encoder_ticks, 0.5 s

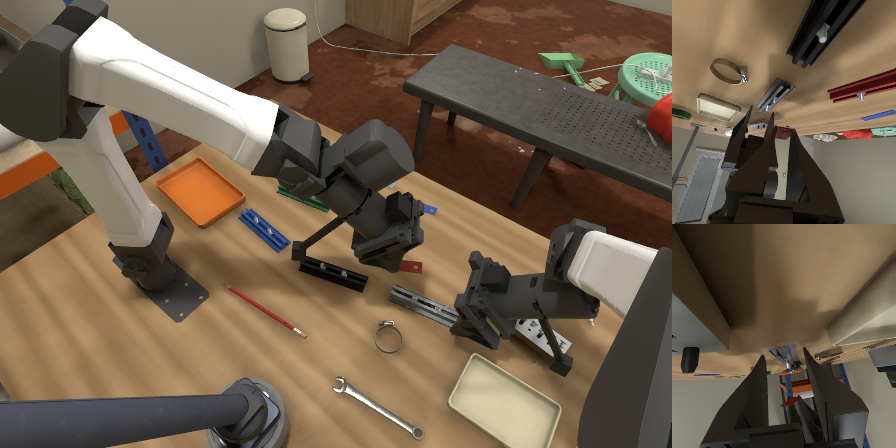R joints 13 9 124 47 44 -90, 313 -149 16, -16 70 -70, -97 -22 0, 48. L joints 54 1 120 17 86 -5, 290 -25 83, 34 -58 -74, 86 50 1, 19. Camera -9 -165 583, 48 40 -78, 63 -78 -1
2193,2153,3462,2582,2553,1022,48,2658,2063,3410,2240,3030,1993,19

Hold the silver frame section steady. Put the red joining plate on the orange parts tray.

2160,2115,3349,2773,2552,959,75,2628,1809,3558,2386,3280,2296,14
